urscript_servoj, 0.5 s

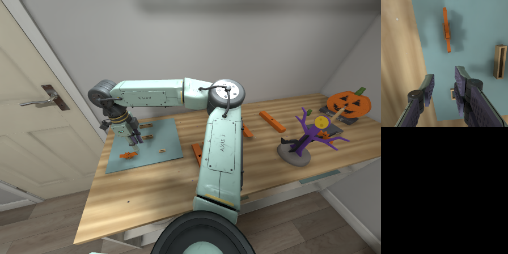R joints 7 109 -85 108 -71 94 -8, 538 327 111, 3 -10 -99, 95 32 0, 30. Torso joints 615. Base. Head 12 43. Camera 237 18 550, 71 16 -68, 21 -98 0
servoj([0.1304, 1.9074, -1.4917, 1.8847, -1.2369, 1.6398, -0.1383])
rq_move(191)
set_torso([0.615])
set_base([0.000, 0.000, 0.0000])
set_head([0.2142, 0.7513])

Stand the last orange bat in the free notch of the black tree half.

servoj([-0.0810, 1.8882, -1.5746, 1.7576, -1.2900, 1.6464, -0.1947])
set_base([0.000, 0.000, -0.0001])
set_head([0.2169, 0.7513])
